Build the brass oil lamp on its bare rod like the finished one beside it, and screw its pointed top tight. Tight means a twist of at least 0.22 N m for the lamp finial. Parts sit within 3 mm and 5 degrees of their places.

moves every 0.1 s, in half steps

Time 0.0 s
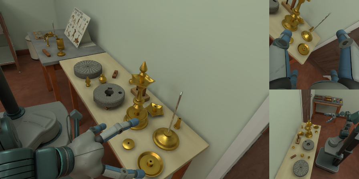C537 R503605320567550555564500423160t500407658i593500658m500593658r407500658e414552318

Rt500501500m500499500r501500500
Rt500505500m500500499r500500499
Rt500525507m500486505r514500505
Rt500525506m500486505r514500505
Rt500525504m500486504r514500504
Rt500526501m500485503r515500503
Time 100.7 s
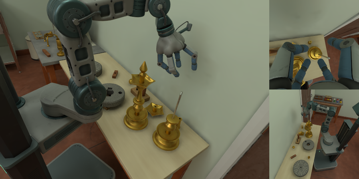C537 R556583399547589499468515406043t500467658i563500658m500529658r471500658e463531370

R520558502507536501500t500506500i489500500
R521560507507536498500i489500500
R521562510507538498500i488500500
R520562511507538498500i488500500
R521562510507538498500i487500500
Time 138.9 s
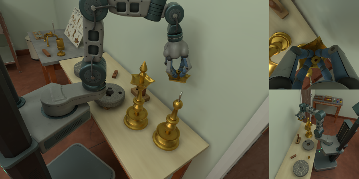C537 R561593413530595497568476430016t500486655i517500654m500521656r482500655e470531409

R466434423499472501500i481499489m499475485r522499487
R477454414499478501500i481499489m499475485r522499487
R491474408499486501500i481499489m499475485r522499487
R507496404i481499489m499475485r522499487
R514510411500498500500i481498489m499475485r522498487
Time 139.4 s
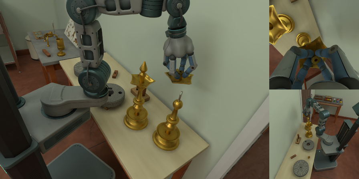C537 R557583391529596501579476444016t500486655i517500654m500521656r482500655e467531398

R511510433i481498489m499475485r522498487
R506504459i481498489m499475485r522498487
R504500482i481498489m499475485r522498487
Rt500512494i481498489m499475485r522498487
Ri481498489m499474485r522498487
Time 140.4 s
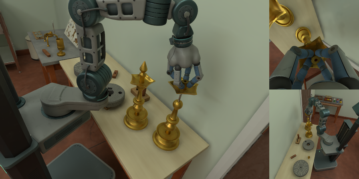C537 R559585381529596502580477444016t500485655i517500654m500521656r482500655e471531393

R500512500504500507500i481498489m499475485r522498487
R500514500503500506500i481498489m499475485r522498487
R499514499i481498489m499475485r522498487
R497510500501500501500i481498489m499474485r522498487
R499506501i481498489m498474485r522498487
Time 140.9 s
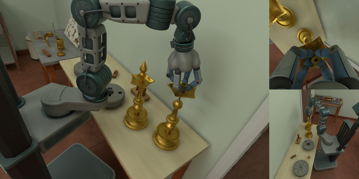C537 R559589381525597504580482443016t500485655i517500654m500521656r482500655e473531392

R501502499i481497489m498474485r522498487
R500500500i481497489m498474485r522497487
Ri481497489m498474485r522497487
Ri481497489m498474485r522497487
Ri481497489m498474485r522497487
R500500500i481497489m498475485r522497487
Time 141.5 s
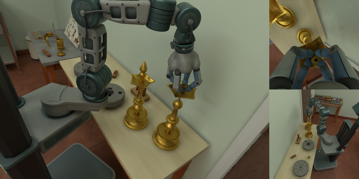C537 R559589381524597504580482443016t500485655i517500654m500521656r482500655e473531392

R500510500i481497489m498475485r522497487
R500524500i481497489m498475485r522497487
R497540500i481497489m498474485r522497487
R497546500i481497489m498475485r522497487
R499534501i481497489m498475485r522497487
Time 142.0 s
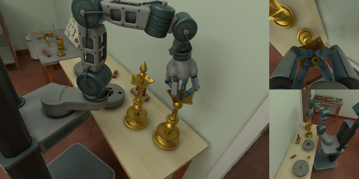C537 R559597381524597504580482443016t500485655i517500654m500521656r482500655e473531393

R500518500i481497489m498475485r522497487
R500506500i481497489m498475485r522497487
Ri481497489m498475485r522497487
Ri481497489m498475485r522497487
Ri481497489m498475485r522497487
Ri481497489m498475485r522497487
R500500500t500506497i490498495m499487493r512498494
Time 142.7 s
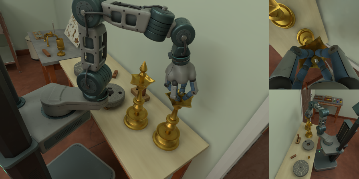C537 R559600381524597504580482443016t500485655i517500654m500521656r482500655e473531393

Rt500501500i501500500m500501500r501500500
Rt500498500i502500500m500502500r498500500
Rt500496500i504500500m500504500r496500500
Rt500485500i511500501m500510500r488500500
Rt500483501i516500502m500514501r484500502
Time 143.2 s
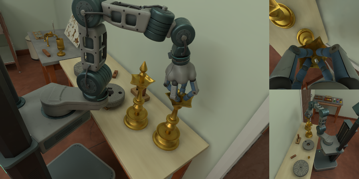C537 R559600381525597504580482443027t500480656i522500655m500526656r478500655e473531393

Ri511500502m500509501r489500502
Rt500494501m500503501
R499488501t500498501i501500501
R499470501t500498501i501500501
R496448504500498500500
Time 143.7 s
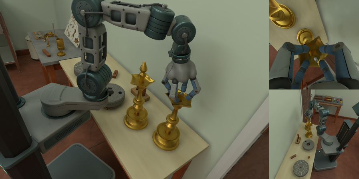C537 R559597381525597504580482443049t500466657i534500657m500534657r467500657e473531393

R492426514499496499500
R478422534500490497500
R460434562501482496500
R449448576501476496500
R445456586501474496500
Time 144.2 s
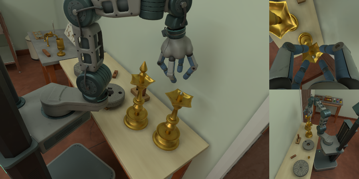C537 R552580392527596507586479453049t500466657i534500657m500534657r467500657e466531393

R445458589501472496500
R446460587503472497500
R445464586503472497500
R442470583501472499500
R439480583503472500500
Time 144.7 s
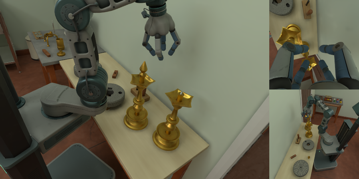C537 R537569414529595513593475475049t500466657i534500657m500534657r467500657e463531382

R438494576501474501500
R436508572501474501500
R432518571500472503500
R430530564499472504500
R429542554497472506500
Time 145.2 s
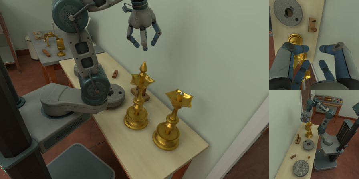C537 R520570432525595519597475498049t500466657i534500657m500534657r467500657e457533383

R423554554494474506500
R422562550493474507500
R425566547493474507500
R424568544492474506500
R422568547493474504500
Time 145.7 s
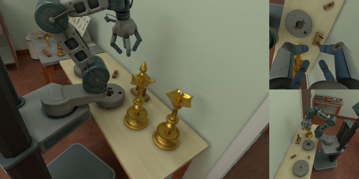C537 R500586445515597518596481522049t500466657i534500657m500534657r467500657e437540396

R420566548493474504500
R423564545493474504500
R423564545490472504500
R422566547490472504500
R420566545492474503500
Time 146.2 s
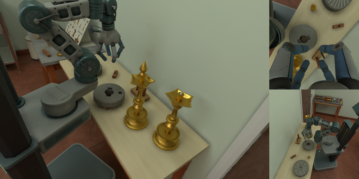C537 R479604457507599514588488546049t500466657i534500657m500534657r467500657e420544404

R423564542493474502500
R423564542493474502500
R427560544492476503500e496472521
R437554539493478502500e468466553
R443548534494480500500e464468557
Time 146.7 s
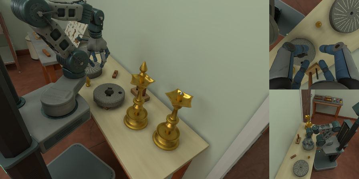C537 R460620468502600507576494565049t500466657i534500657m500534657r467500657e417538407

R440550534494480500500e481470551
R431556539493478502500e497468558
R431566542493476502500e500472569
R436574538494478503500e502480579
R457574525497486503500e503490575
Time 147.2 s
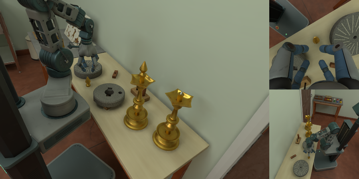C537 R443637477500600500562500579049t500466657i534500657m500534657r467500657e416531424

R480568512500494500500e505498564
R496548504e504502540
R500520500
hold
hold
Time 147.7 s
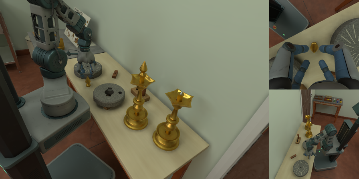C537 R441647479500600500559500580049t500466657i534500657m500534657r467500657e416531433

hold
R501510501
R500524500
R500546500e512510542
R499564501e515518556
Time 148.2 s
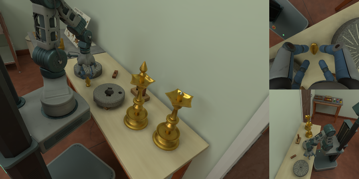C537 R441652479500600500560500580049t500466657i534500657m500534657r467500657e418532438

R497568500e519524558
R500562500e518526548
R500542500e511524532
R499524499e505514515
Re501504504
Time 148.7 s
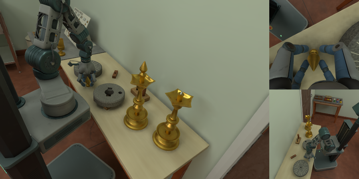C537 R440665479500600500560500580049t500466657i534500657m500534657r467500657e422537449

R500502500
hold
R500500500
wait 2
Rt500505500i495500500m500496500r504500500
hold
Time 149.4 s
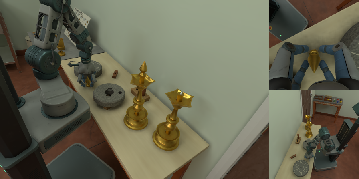C537 R440666479500600500560500580048t500466657i533500657m500533657r467500657e422538449

Rt500505500i495500500m500495500
Rt500505500i495500500m500496500r504500500
Rt500505500i495500500m500496500
Rt500505500i495500500m500496500r504500500
Rt500505500i495500500m500496500r504500500
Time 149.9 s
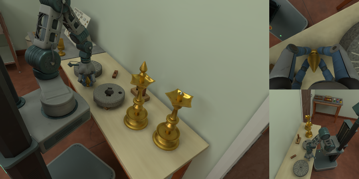C537 R440666479500600500560500580033t500475657i526500657m500527657r473500657e422538449

Rt500505500i495500500m500496500
Rt500505500i495500500m500496500r504500500
Rt500505500i495500500m500496500r504500500
Rt500505500i495500500m500495500
Rt500505500i495500500m500501500r504500500
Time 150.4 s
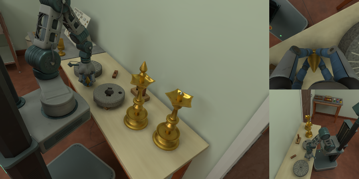C537 R440666479500600500560500580020t500482658i519500657m500521657r478500657e422538449

Rt500499500i495500500r504500501
Rt500499499i500500499
Rt500502499i498500499m500498500r501500500
Rt500511495i486500493m500486494r512500493
Rt500518491i475500486m500475487r523500486
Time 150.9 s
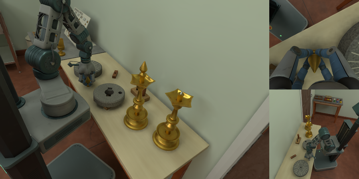C537 R440666479500600500560500580017t500484657i516500657m500520657r481500657e422538449

Rt500516492m500478488r522500487
R500498500
R500490500r520500488
R500482500
R500468500e477492472
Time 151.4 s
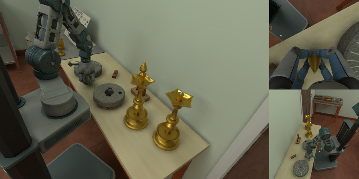C537 R440664479500600500560500580014t500486656i515500657m500519656r482500656e421537448

R500460500t500515492i476500486m500478488r522500488e472490465
R501462499t500517490i474500483m500475485r524500485e478490471
R501474499t500519489i471500481m500472483r527500483
R500486500t500520488i470500479m500471481r528500481
hold
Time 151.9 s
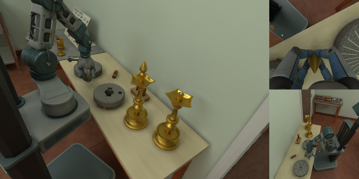C537 R440657479500600500560500580013t500486656i514500657m500519656r483500656e416535442

hold
hold
R501484499
R501464499
R501432501
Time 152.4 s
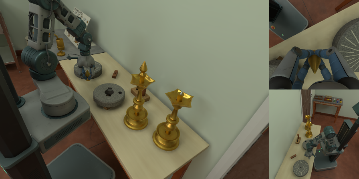C537 R440652479500600500560500580013t500486656i514500657m500519656r483500656e415534439

R501408501
R500392500
R500388500
R500384500
R501384501
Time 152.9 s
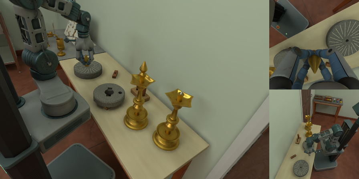C537 R440624479500600501560499580013t500486656i514500657m500518656r483500656e405531424

R503384500m499471481r528500482
R503386500
R508392494499496501500
R518402490499494501500
R532416484499490501500
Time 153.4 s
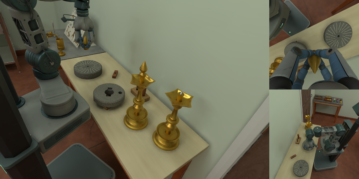C537 R443596478500600500557500582013t500486656i514500657m500518656r483500656e402531418

R543428478500486500500
R559442468500482500500
R571454460500478500500
R584468453499472501500i470500479m499471481r527500483
R592478447499468501500
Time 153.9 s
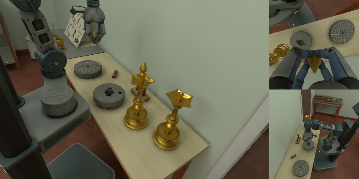C537 R460584468500600500539500592013t500486656i514500657m500518656r483500656e406531421

R598482444500468500500
R599484443500468500500
R601484442500468500500m499471481
R602486443500468500500m499471481
R602486443499468499500m499471481
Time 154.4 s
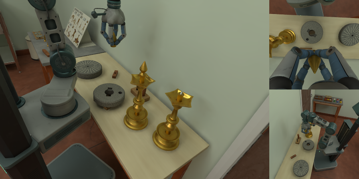C537 R486580453499600501511500599013t500486656i514500657m500518656r483500656e419531428

R599486443499468499500m499471481
R599484443499468499500m499471481
R599484443501466499500m499471481e587502514
R598486442501466499500m498471481
R594490440499468499500m498471481
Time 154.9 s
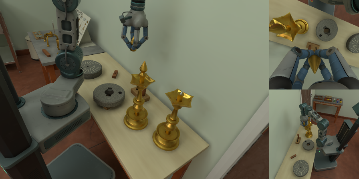C537 R512576438499600500481499598013t500486656i514500657m500518656r483500656e441531432

R592492436499468499500m498471481
R589496430500468500500m498471481
R581500428501468499500m498471481
R578504425500468497500m498471481r526501484
R572510419500468497500m498471481
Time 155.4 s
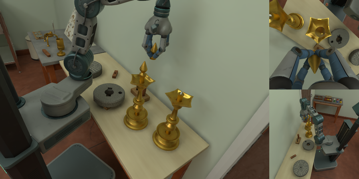C537 R534577419499600500453500588013t500486656i514500657m500518656r483500656e464533427

R569514414500468500500m498471481
R565518410500468500500m498471481
R562520407501468499500m498471481r526501484
R559522407500468497500m498471481r526501484e566522455
R558522408499468499500m498471481r526501484
